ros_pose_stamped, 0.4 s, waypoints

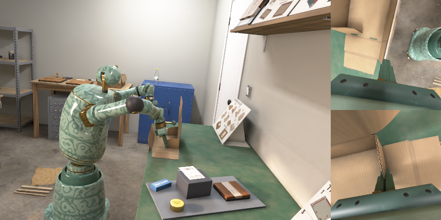R 572 -129 21, 35 -1 -94, -1 -100 1, 2. L 447 176 99, 16 -21 -96, -99 1 -17, 0. Base. Camera 517 -1663 632, 2 97 -24, 100 1 10
right_pose: {position: {x: 0.5716, y: -0.1287, z: 0.0214}, orientation: {x: 0.984, y: -0.002, z: 0.179, w: 0.006}}
right_gripper: {position: 0.0024}
left_pose: {position: {x: 0.4469, y: 0.1757, z: 0.0987}, orientation: {x: 0.692, y: -0.710, z: 0.133, w: 0.015}}
left_gripper: {position: 0.0000}
base: {forward: 0.0000, left: 0.0000, turn_left: 0.000}

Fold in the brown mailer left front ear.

right_pose: {position: {x: 0.5724, y: -0.1293, z: 0.0110}, orientation: {x: 0.985, y: 0.000, z: 0.169, w: 0.010}}
right_gripper: {position: 0.0000}
left_pose: {position: {x: 0.4569, y: 0.1759, z: 0.0524}, orientation: {x: 0.694, y: -0.709, z: 0.123, w: 0.025}}
